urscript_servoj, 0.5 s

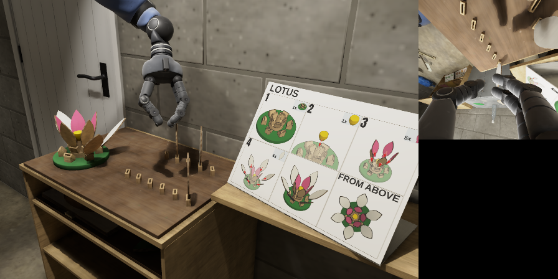R joints -11 123 -60 73 -70 39 138, 76 -1090 217, -58 3 -81, 9 -99 -11, 14, tips 0 -19 176, 15 17 178, -15 18 178. Torso joints 660. Base. Camera -789 -1012 511, 90 -21 -38, -22 -98 1
servoj([-0.1875, 2.1429, -1.0456, 1.2678, -1.2255, 0.6732, 2.4114])
rq_move(232)
set_thumb([0.000, -0.019, 0.176])
set_index([0.015, 0.017, 0.178])
set_middle([-0.015, 0.018, 0.178])
set_torso([0.660])
set_base([0.000, 0.000, 0.0000])

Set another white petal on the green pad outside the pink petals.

servoj([-0.0078, 2.0573, -1.2182, 1.1836, -1.1583, 0.5931, 2.6200])
set_base([0.000, 0.000, 0.0003])
